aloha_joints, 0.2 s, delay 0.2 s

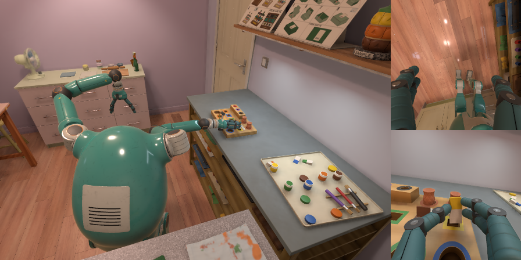R joints 102 -15 100 115 126 11 -115, 492 -589 78, 25 -96 -11, -94 -27 21, 17, tips 0 -17 145, 12 17 146, -12 18 146. L joints 126 68 -71 102 -71 100 -26, 494 164 149, 0 0 -100, 0 -100 0, 126, tips 0 75 145, 12 -74 147, -12 -74 147. Torso joints 362. Base. Camera -647 -343 796, 82 2 -56, 4 -100 1
[2.203, 1.190, -1.239, 1.777, -1.244, 1.751, -0.445, 1.00, 0.000, 0.075, 0.145, 0.012, -0.074, 0.147, -0.012, -0.074, 0.147, 1.778, -0.264, 1.737, 2.013, 2.199, 0.198, -2.013, 0.13, 0.000, -0.017, 0.145, 0.012, 0.017, 0.146, -0.012, 0.018, 0.146, 0.362, 0.000, 0.000, 0.000]

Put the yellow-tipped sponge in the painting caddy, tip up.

[2.203, 1.190, -1.239, 1.777, -1.244, 1.751, -0.445, 1.00, 0.000, 0.075, 0.145, 0.012, -0.074, 0.147, -0.012, -0.074, 0.147, 1.848, -0.241, 1.844, 1.969, 2.132, 0.093, -1.971, 0.12, 0.000, -0.016, 0.145, 0.012, 0.016, 0.146, -0.012, 0.017, 0.146, 0.362, 0.000, 0.000, 0.000]
